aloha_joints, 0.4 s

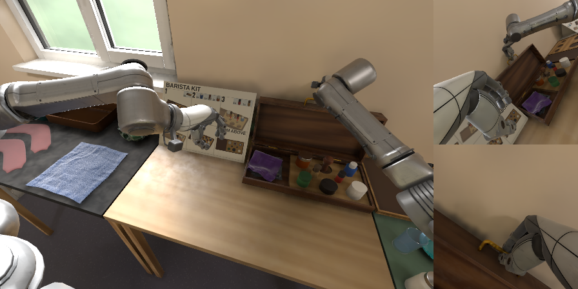R joints 64 27 -38 71 23 -66 44, 895 -155 262, 29 1 -96, 96 1 29, 0, tips 18 47 132, 21 57 134, 8 55 133, -11 47 60. L joints 56 78 -44 130 -122 51 -134, 544 162 276, 29 -18 -94, -81 48 -34, 33, tips 15 -26 134, 26 -75 136, 7 -75 135, -11 -43 72. Torso joints 733. Base. Head 17 41. Camera 140 26 639, 71 22 -67, 29 -96 0
[0.982, 1.354, -0.777, 2.273, -2.137, 0.883, -2.345, 0.32, 0.015, -0.026, 0.134, 0.026, -0.075, 0.136, 0.007, -0.075, 0.135, -0.011, -0.043, 0.072, 1.116, 0.472, -0.668, 1.238, 0.405, -1.155, 0.761, 0.00, 0.018, 0.047, 0.132, 0.021, 0.057, 0.134, 0.008, 0.055, 0.133, -0.011, 0.047, 0.060, 0.733, 0.000, 0.000, 0.000, 0.299, 0.722]

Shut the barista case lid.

[0.981, 1.355, -0.776, 2.277, -2.140, 0.884, -2.341, 0.32, 0.015, -0.026, 0.134, 0.026, -0.075, 0.135, 0.007, -0.075, 0.135, -0.011, -0.043, 0.071, 1.040, 0.513, -0.643, 1.437, 0.347, -1.233, 0.812, 0.00, 0.021, 0.079, 0.115, 0.021, 0.039, 0.126, 0.006, 0.045, 0.127, -0.011, 0.047, 0.060, 0.734, 0.000, 0.000, 0.000, 0.298, 0.722]
